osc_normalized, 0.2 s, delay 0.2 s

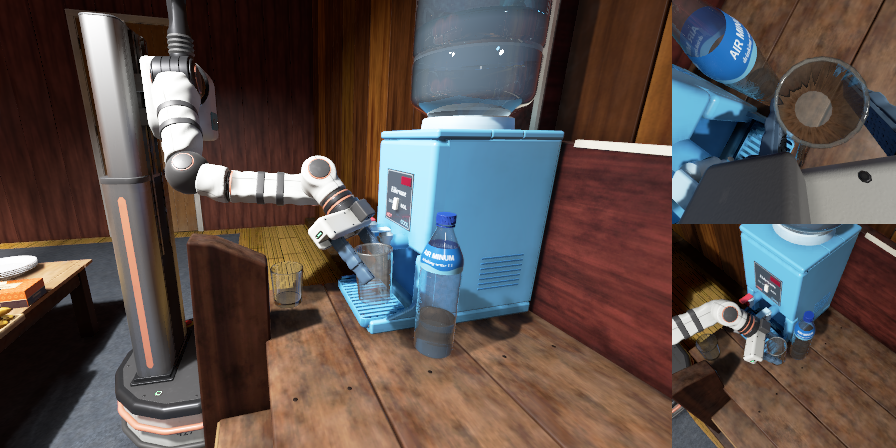R 476 -536 766, 49 -54 -69, -74 -68 0, 63. Camera 279 -1022 982, 21 94 -27, 98 -21 1

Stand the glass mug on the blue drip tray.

[-0.001, 0.127, -0.047, 0.003, 0.003, 0.233, -0.12]
